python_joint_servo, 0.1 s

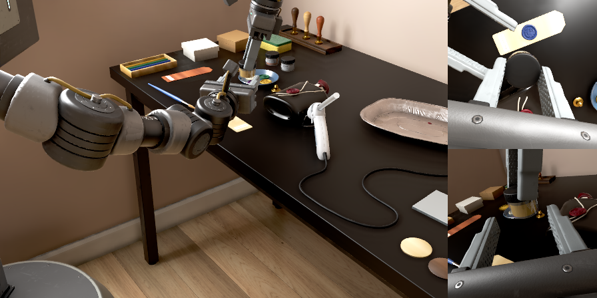R joints 64 1 -102 63 16 19 -108, 574 229 123, 13 99 0, 99 -13 0, 57. L joints 111 17 -137 69 -67 46 -31, 584 271 154, -26 -5 -96, -19 98 0, 39. Torso joints 659. Camera 762 -927 614, -17 85 -50, 98 19 -2
right.servo_j([1.126, 0.009, -1.784, 1.104, 0.288, 0.339, -1.891])
right.gripper.move(0.057)
left.servo_j([1.941, 0.294, -2.392, 1.211, -1.173, 0.806, -0.548])
left.gripper.move(0.039)
torso.move(0.659)

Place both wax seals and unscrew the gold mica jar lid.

right.servo_j([1.117, -0.063, -1.773, 1.007, 0.277, 0.362, -1.883])
right.gripper.move(0.052)
left.gripper.move(0.029)
